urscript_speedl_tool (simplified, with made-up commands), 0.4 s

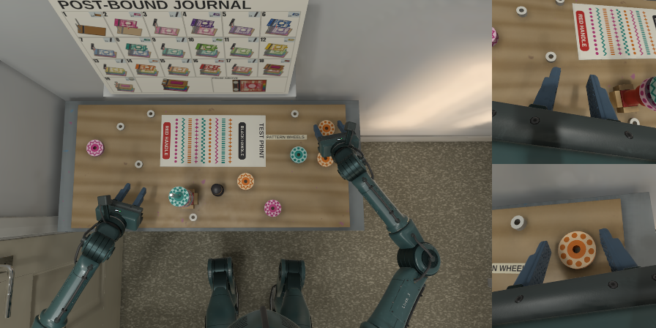R 267 1137 267, -13 70 71, 98 1 18, 67. L -311 1048 61, 19 69 70, 97 -1 -26, 37. Base. Camera 1185, 1 99 13, 100 -1 0

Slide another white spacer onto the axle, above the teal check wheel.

right: speedl(in_tool([0.000, 0.000, 0.000, 0.00, 0.00, 0.00]), a=5)
right: rq_move(101)
left: speedl(in_tool([-0.004, -0.100, 0.227, 0.13, -0.01, -0.14]), a=5)
left: rq_move(170)
set_base([0.000, 0.000, 0.000])
